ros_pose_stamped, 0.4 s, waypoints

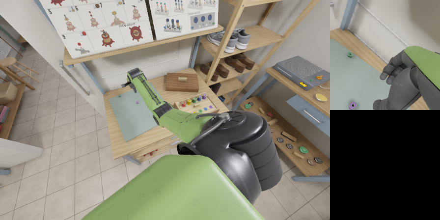R 696 -184 1038, 0 -1 -100, 100 -6 0, 40, tips 15 19 124, 23 74 126, 6 74 126, -10 40 66. Base. Camera 106 -41 1646, 43 -31 -85, -59 -81 0
pose: {position: {x: 0.6956, y: -0.1842, z: 1.0379}, orientation: {x: 0.728, y: 0.685, z: -0.002, w: 0.003}}
gripper: {position: 0.0396}
thumb: {thumb_x: 0.0151, thumb_y: 0.0194, thumb_z: 0.1244}
index: {index_x: 0.0233, index_y: 0.0744, index_z: 0.1259}
middle: {middle_x: 0.0065, middle_y: 0.0736, middle_z: 0.1256}
ring: {ring_x: -0.0097, ring_y: 0.0398, ring_z: 0.0657}
base: {forward: 0.0000, left: 0.0000, turn_left: 0.000}

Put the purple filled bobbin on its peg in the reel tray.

pose: {position: {x: 0.6955, y: -0.1843, z: 1.0159}, orientation: {x: 0.726, y: 0.687, z: -0.001, w: 0.004}}
gripper: {position: 0.0395}
thumb: {thumb_x: 0.0151, thumb_y: 0.0202, thumb_z: 0.1238}
index: {index_x: 0.0233, index_y: 0.0745, index_z: 0.1259}
middle: {middle_x: 0.0065, middle_y: 0.0738, middle_z: 0.1257}
ring: {ring_x: -0.0097, ring_y: 0.0398, ring_z: 0.0651}
